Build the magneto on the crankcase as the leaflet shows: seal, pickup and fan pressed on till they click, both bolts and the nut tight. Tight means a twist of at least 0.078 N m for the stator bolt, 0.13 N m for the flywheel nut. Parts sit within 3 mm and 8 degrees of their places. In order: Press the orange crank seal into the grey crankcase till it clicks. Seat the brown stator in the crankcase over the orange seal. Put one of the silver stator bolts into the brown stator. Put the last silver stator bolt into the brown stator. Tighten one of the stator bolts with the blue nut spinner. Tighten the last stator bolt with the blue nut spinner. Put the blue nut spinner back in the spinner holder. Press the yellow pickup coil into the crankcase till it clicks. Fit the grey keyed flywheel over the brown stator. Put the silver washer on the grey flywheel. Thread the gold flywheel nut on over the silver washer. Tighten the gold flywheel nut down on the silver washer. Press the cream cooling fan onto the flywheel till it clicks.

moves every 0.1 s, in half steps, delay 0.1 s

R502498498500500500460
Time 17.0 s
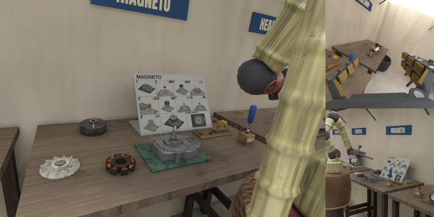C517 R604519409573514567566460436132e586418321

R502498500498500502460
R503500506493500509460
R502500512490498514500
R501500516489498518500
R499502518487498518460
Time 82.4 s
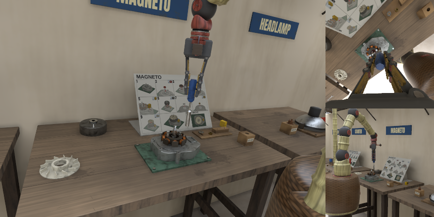C517 R527534431501600500598499483025e593410370

R493520495
hold
R504496497
hold
hold
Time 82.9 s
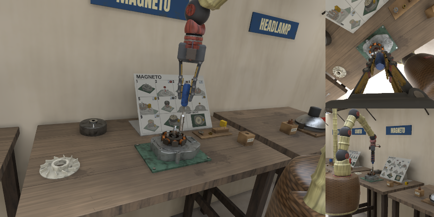C517 R525538430500600499599500485025e591411371

hold
R502500498
R504504497
R504506497
R504504497
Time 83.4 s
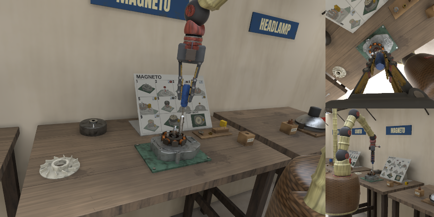C517 R525539430500600499599500485025e591411372

R502502498
R502502498
R502502498
R502502498
R502500498502502502500
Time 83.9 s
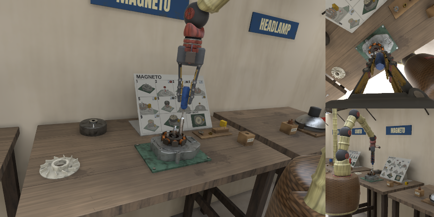C517 R525541430500600499599500485025e590412372

hold
hold
hold
hold
hold
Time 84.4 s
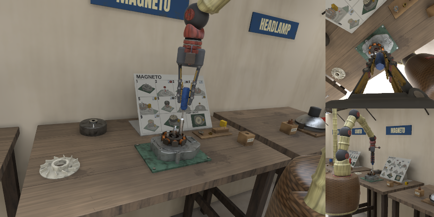C517 R525542430500600500599500485025e590412372

R502494498
hold
hold
hold
R502496500500542502500
R500496500500586502500
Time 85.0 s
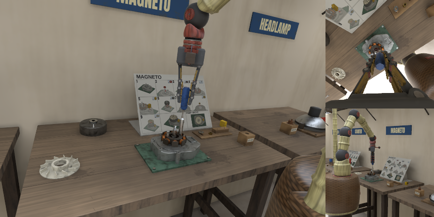C517 R525541430500600500598500481025e590412372

R500496500500604500500
R500496500500606500500
R502496500500604502500
R502496500500604502500
R502496500500606502500
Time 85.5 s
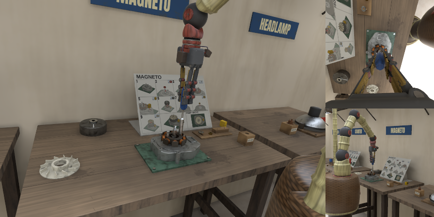C517 R524542430500600500540499408025e590412373

R502498500498606500500
R502498500498604500500
R504498499500604502500
R504496497500604502500
R504496499498606502500
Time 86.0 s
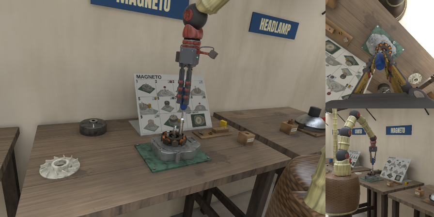C517 R525542431500600499446500416025e590413373

R504496499498606502500
R504496497498604502500
R504496497500604502500
R502498498498604502500
R502498498498604502500
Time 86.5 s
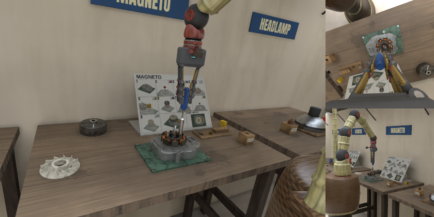C517 R525542431500600499400500499025e590413373

R501498496498606502500
R503498495500606502500
R503496495500604502500
R501496496498604502500
R501496496498604502500
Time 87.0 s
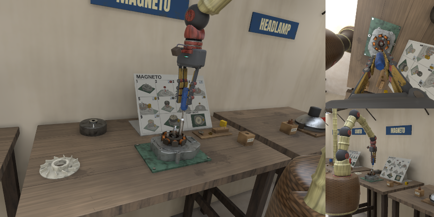C517 R526542430500600499444500583025e590413373

R501496496498606502500
R501496496500606502500
R499496496500604502500
R500496498500596502500
R500496498500562502500
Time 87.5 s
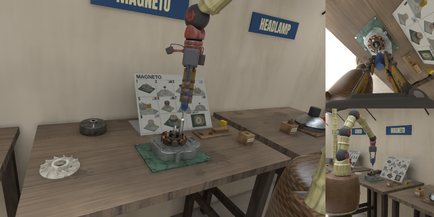C517 R525542430500600500538500593025e590413372

hold
hold
R502496498501500504500
hold
hold
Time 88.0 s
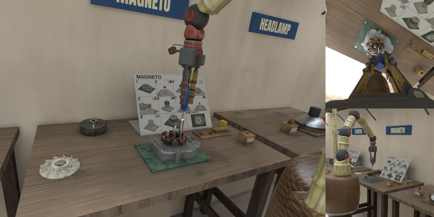C517 R525542430500600500554500584025e590413372

R502498498500500502518
hold
hold
hold
hold
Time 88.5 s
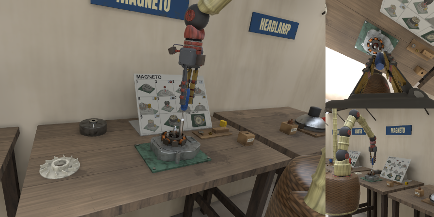C517 R525542430500600500554500584031e590413372

hold
hold
hold
R502496500500492500500
R502496500500454500500
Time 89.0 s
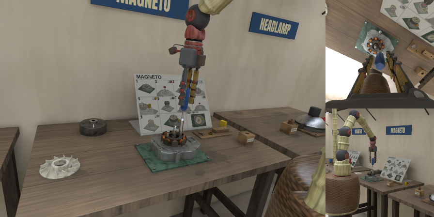C517 R525542430499600500553501585043e590412372

R502496498500414500500
R502496498502396500500
R502496498502394502500
R504496497500394502500
R504496499500394500500
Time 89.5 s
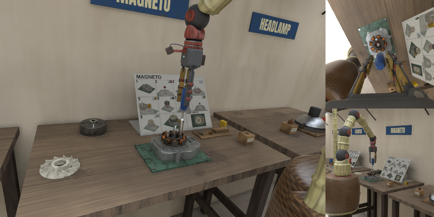C517 R525542430499600499465500594043e591413372

R502496500502392500500
R502496500502392500500
R502496498500394500500
R502496498500394500500
R502496500500394500500
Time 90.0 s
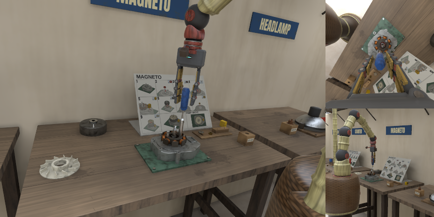C517 R525542430500600499402500520043e590413373

R502496500502392500500
R502496498502392500500
R502496498500394500500
R502496498500394500500
R502496498500394500500
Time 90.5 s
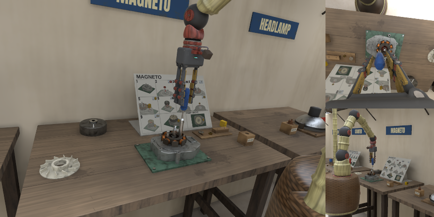C517 R525542430500600499431500428043e590413373

R502496498500392500500
R502496498500392500500
R502496498502394500500
R502496498502394500500
R502496498500394500500
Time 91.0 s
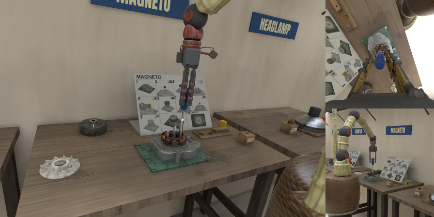C517 R525542430501600500524500403043e590413372

R502496498500392500500
R502498498500392500500
R504498497500394500470
R504496497500394500500
R502494498500400500500
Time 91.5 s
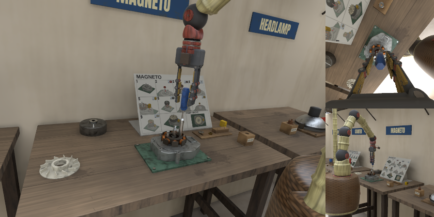C517 R525542430501600500595499468043e590413372

R502496498500438500500
R502496498500478502500
hold
hold
hold
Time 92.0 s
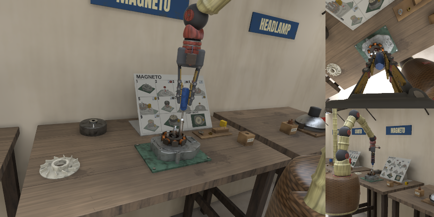C517 R525542430500600500600500496026e590413372

R502496498500546500500
R502496498500590500500
R502496498500606502500
R502496498500606502500
R502496498500606502500
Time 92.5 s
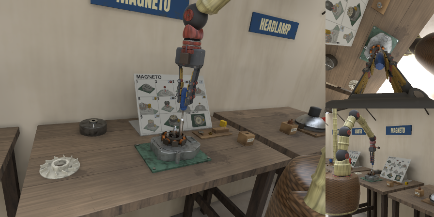C517 R525542430501600500572500430025e590413372

R502496500500606500500
R502496500498608502500
R502496500498608502500
R502496498500606502500
R502496498500606502500
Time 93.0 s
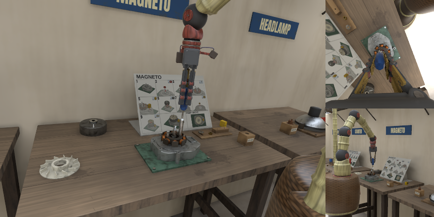C517 R525542430501600500480500402025e589414372

R502496498500608502500
R502496498500608502500
R502496498500608502500
R502496498501606504500
R502496498501606504500
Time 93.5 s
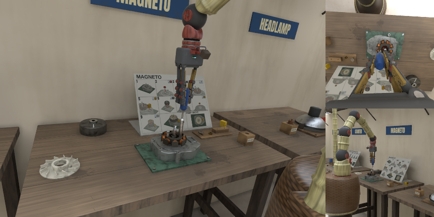C517 R525542430502600499406501465025e589414372

R502496498501608504500
R502496498500608502500
R502496498500606502500
R502496498501606504500
R504496497501608504500
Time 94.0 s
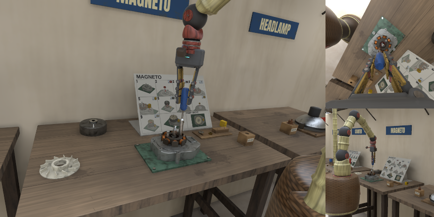C517 R525542430501600499420501560025e590414372

R502496498501608504500
R502496498500606502500
R500496498500606502500
R500496498500608502500
R502496498502608502500
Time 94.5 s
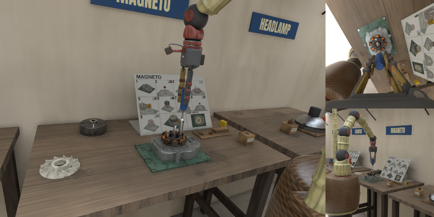C517 R525542430501600499509501600025e590414372

R502496498502600502500
R502496498500562502500
R502496498500522502500
hold
R502496498
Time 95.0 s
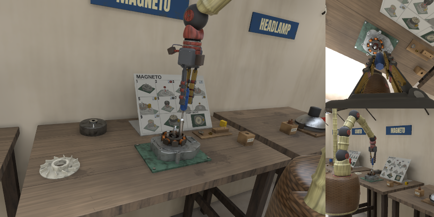C517 R525542430501600500554500584025e590414372

R502496498500500502518
hold
hold
hold
hold
hold
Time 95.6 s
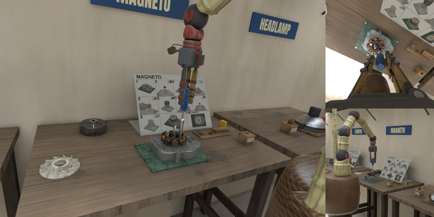C517 R525542430500600500554500584039e590414372

R502496498500492500500
R502496500500454500500
R504498499500416500500
R504498497500398500500
R504496497500392500500
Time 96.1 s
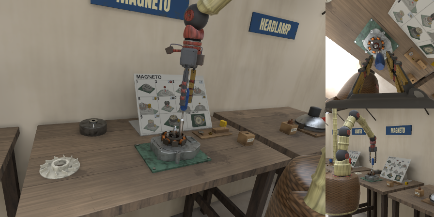C517 R525542430500600500514500599043e590414372

R502496498500392500500
R502496498500394500500
R502496498500394500500
R504496499500392502500
R504496499500392502500
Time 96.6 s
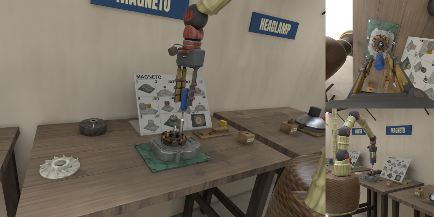C517 R525542430500600499424501565043e590414372

R504496499500394500500
R502498498502394500500
R500498498502392500500
R502496498500392500500
R504496497500394500500
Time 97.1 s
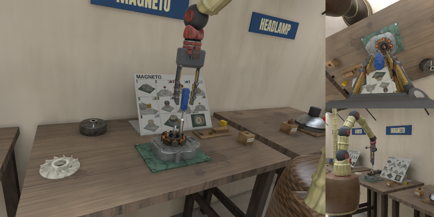C517 R525542430500600500405500470043e590414372

R504496499500394500500
R502496498500394500500
R500496498500394500500
R502498498502392500500
R502496498502392500500
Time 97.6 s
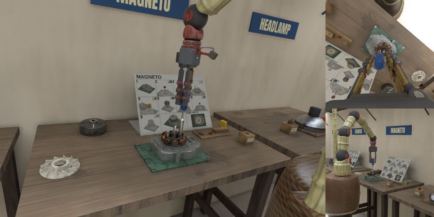C517 R525542430501600499474499403043e590414372

R502496498500394500500
R502496498500394500500
R504496497500394500500
R504496497500392500500
R502496498500392500470
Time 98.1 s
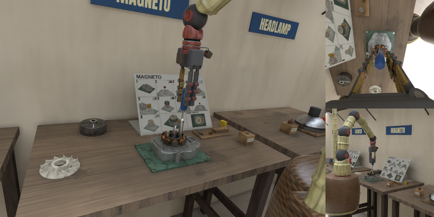C517 R525542430501600500560499420043e590414372

R502496498500394500500
R502496498500402500500
R504496497500438502500
R504496497500478502500
hold
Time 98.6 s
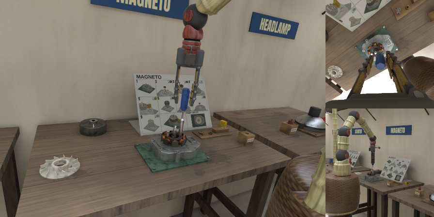C517 R525542430500600500600500495036e590414372

R502496498500500500500
hold
hold
hold
hold
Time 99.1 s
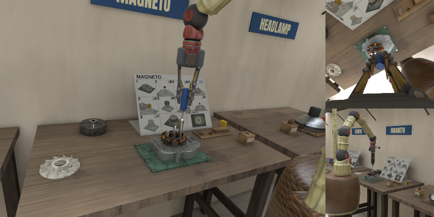C517 R525542430501600500600499496025e590414372

R502496498500544500500
R502496498500590500500
R502496498500606502500
R502496500500606502500
R502496500500606502500
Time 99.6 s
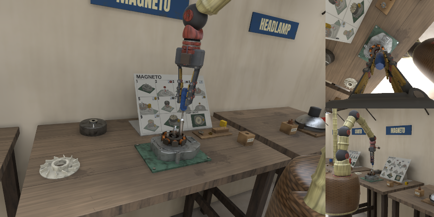C517 R525542430501600500578500438024e590414372

R502496500500608500500
R502496498500608500500
R502496498500606502500
R504496497500606502500
R504496497500608502500
